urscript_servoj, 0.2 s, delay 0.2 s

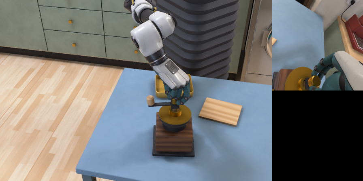R joints 31 48 69 64 -77 -39, 508 -535 197, -1 -1 -100, 92 40 -2, 18, tips 15 29 124, 24 62 125, 6 62 125, -9 40 61, -21 40 55. Torso joints 424. Base. Camera 1186 -1091 902, -68 41 -61, 54 84 -3
servoj([0.5345, 0.8368, 1.2031, 1.1208, -1.3438, -0.6872])
rq_move(207)
set_thumb([0.015, 0.029, 0.124])
set_index([0.024, 0.062, 0.125])
set_middle([0.006, 0.062, 0.125])
set_ring([-0.009, 0.040, 0.061])
set_little([-0.021, 0.040, 0.055])
set_torso([0.424])
set_base([0.000, 0.000, 0.0000])

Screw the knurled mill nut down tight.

servoj([0.3340, 0.7822, 1.4965, 0.6055, -1.2295, 0.2511])
rq_move(247)
set_thumb([0.017, 0.043, 0.120])
set_index([0.022, 0.053, 0.122])
set_middle([0.006, 0.054, 0.122])
set_ring([-0.009, 0.041, 0.057])
set_little([-0.021, 0.041, 0.052])
set_base([0.000, 0.000, -0.0005])
